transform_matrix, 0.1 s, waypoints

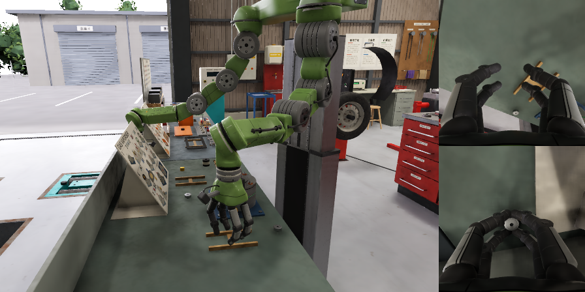R 524 -470 16, 4 7 -100, 49 87 8, 0, tips 19 -8 147, 18 6 147, -18 6 147, -18 -7 147. L 514 353 100, -1 0 -100, 18 -98 0, 37, tips 19 27 146, 18 -26 147, -18 -26 147, -18 27 146. Base. Camera 863 918 519, -48 -83 -28, -87 50 -1
right matrix: -0.873 0.487 0.038 0.524 0.488 0.870 0.068 -0.470 0.000 0.078 -0.997 0.016; gripper: 0.000; thumb: 0.019 -0.008 0.147; index: 0.018 0.006 0.147; middle: -0.018 0.006 0.147; ring: -0.018 -0.007 0.147
left matrix: 0.984 0.178 -0.006 0.514 0.178 -0.984 -0.002 0.353 -0.006 0.001 -1.000 0.100; gripper: 0.037; thumb: 0.019 0.027 0.146; index: 0.018 -0.026 0.147; middle: -0.018 -0.026 0.147; ring: -0.018 0.027 0.146
base: 0.000 0.000 0.000

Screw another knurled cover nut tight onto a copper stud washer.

right matrix: -0.875 0.482 0.038 0.518 0.484 0.873 0.068 -0.472 -0.001 0.078 -0.997 0.026; gripper: 0.001; thumb: 0.019 0.000 0.143; index: 0.018 -0.006 0.141; middle: -0.018 -0.006 0.142; ring: -0.018 0.004 0.141
left matrix: 0.984 0.178 -0.006 0.514 0.178 -0.984 -0.003 0.354 -0.007 0.002 -1.000 0.100; gripper: 0.038; index: 0.018 -0.027 0.146
